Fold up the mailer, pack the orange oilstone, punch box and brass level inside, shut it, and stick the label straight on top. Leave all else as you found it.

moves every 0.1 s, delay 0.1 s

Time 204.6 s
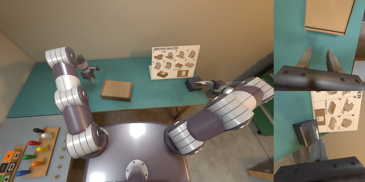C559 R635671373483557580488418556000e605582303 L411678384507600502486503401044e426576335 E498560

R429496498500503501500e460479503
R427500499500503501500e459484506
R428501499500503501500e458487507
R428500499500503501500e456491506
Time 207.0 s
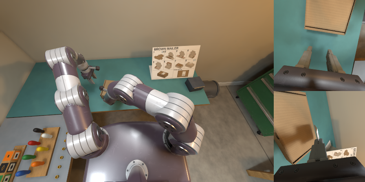C559 R469672370511558581506418557000e493581302 L412678384508600502486503401044e427575335 E498560

R493500500
hold
R503499501500500501500
R502501501
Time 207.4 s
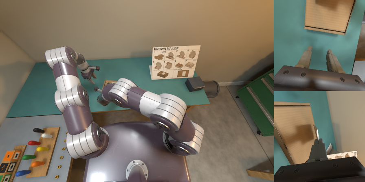C559 R460674370510557582506418557000e490584302 L412678384508600502486503401044e428575335 E498560

R501508503
R502516504
R502519499501500500500
R502518493502500500500
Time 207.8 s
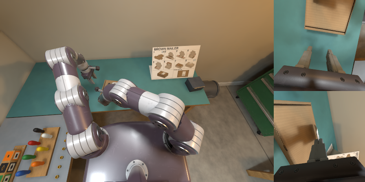C559 R460678371510557581506418557000e490587303 L412678384508600502486503401044e428575335 E498560

R500516489503500500500
R499516488503500500500
R500517489503500500500
R500518491503500500500
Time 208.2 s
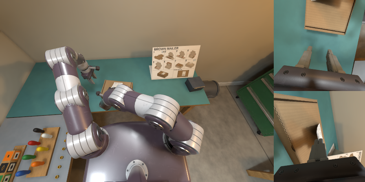C559 R460685368510554583506416554000e487595301 L412678384508600502486503401044e427575335 E498560

R500517493503500500500
R500515495503500500512
R501508497
R501502497
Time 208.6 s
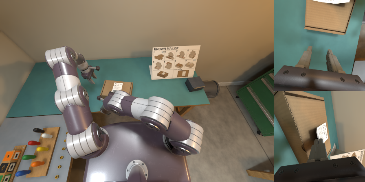C559 R460693365510550586506414550012e485603299 L412678384508600502486503401044e428575335 E498560

hold
R501499499
hold
hold
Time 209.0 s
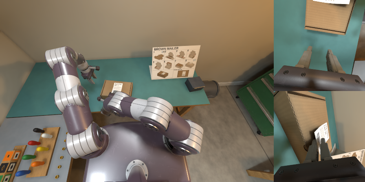C559 R460694365510550586506413550012e485604299 L412678384508600502486503401044e428575335 E498560

hold
hold
R503499499
hold
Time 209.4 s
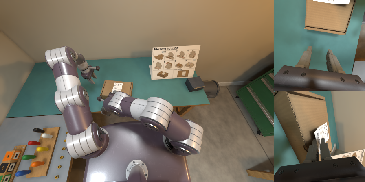C559 R460694365510550586506413550012e485604299 L412678384508600502486503401044e428575335 E498560

hold
hold
hold
R501495492
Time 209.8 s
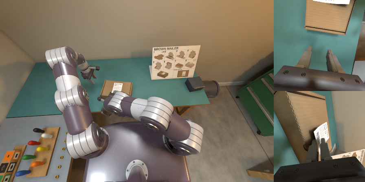C559 R461694365510550586506413550012e485604299 L412678384508600502486503401044e427575335 E498560

R503491485500500500506
R518488489
R535486499500500500506 L505499498
R546485506 L523503498
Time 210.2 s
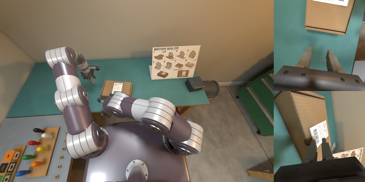C559 R463691361510550586506413550018e486599297 L412678384508600502486503401044e428575335 E498560

R550485508500501500506 L542508497500499500500
R550486509 L551510495
R550486509501500499507 L551510495500499500500
R549485508 L551509495500499500500
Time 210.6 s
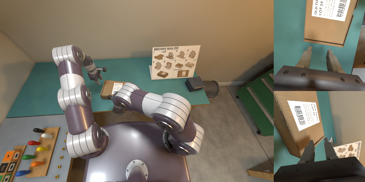C559 R482685364509550586506414550030e496589302 L426682383508600502486503401044e435574336 E498560

R549485508500501499506 L551510495500499500500
R550485509 L551510495
R550486509501501500507 L550511495
R549485509 L543514496500499500500
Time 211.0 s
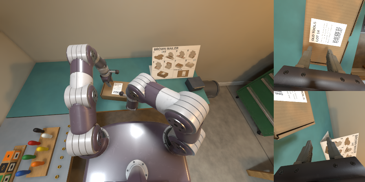C559 R503679368510551586505414550043e508581307 L448686381507600502488502401044e448574338 E498560

R545486508 L533518497
R528491505 L518519498
R510497501 L506516498
L499502491
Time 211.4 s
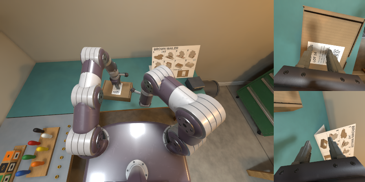C559 R519674371509550586506414550050e520576310 L461694381506600501489502401044e456579340 E498560

R499499499 L497491485
L498498487
L499508492
L499501489
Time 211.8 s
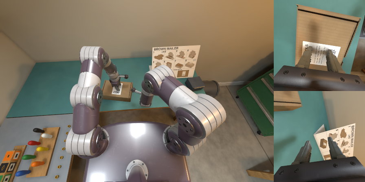C559 R520674371510550586506413550050e521576310 L462694377507600502489503401044e457577340 E498560

L498490485
L498498487
L499508492
L500501496
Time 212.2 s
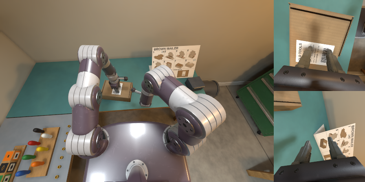C559 R520674371510550586506413550050e521576310 L461694372507600502489503401044e456575339 E498560

L500489499
L500489500
hold
hold
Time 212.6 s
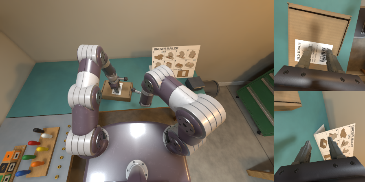C559 R520674371510550586506413550050e521576310 L461693371507600502489503401044e456574338 E498560

hold
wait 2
L501498499
L502498499
hold
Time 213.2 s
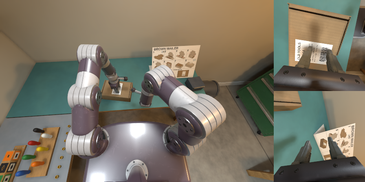C559 R520674371510550586506413550050e521576310 L461692371507600502489502401044e456574338 E498560

hold
hold
L481493500
L463487501
L455484501
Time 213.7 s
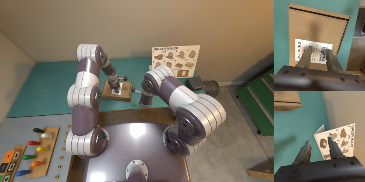C559 R520674371510550586506413550050e521576310 L460692371507600501488502401044e454573337 E498560

L454484500
L455484501500500500500
L455485501
L455484501
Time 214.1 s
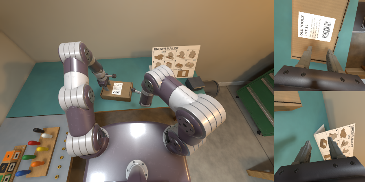C559 R520674371510550586506413550050e521576310 L439685372508600502489503401044e442569334 E498560

L455484500
L456484500
L456484501
L456484502
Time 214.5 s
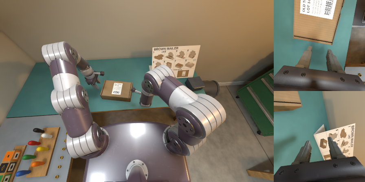C559 R520674371510550586506413550050e521576310 L420679372508600502489503401044e430567331 E498560

L459486501
L474491500
hold
hold
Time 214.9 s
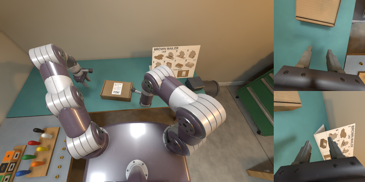C559 R520674371510550586506413550050e521576310 L404673373508600501489502401044e422568328 E498560

L502498499
hold
hold
hold
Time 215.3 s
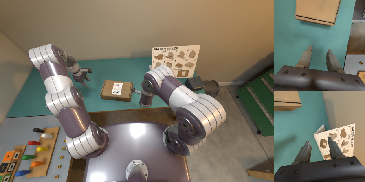C559 R520674371510550586506413550050e521576310 L403673373507600501489502401044e422568328 E498560

hold
hold
hold
hold
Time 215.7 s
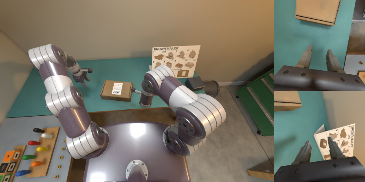C559 R520674371510550586506413550050e521576310 L403673373507600501489502401044e422568328 E498560

hold
hold
hold
hold
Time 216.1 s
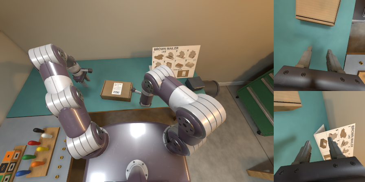C559 R520674371510550586506413550050e521576310 L403673373507600501489502401044e422568328 E498560

done
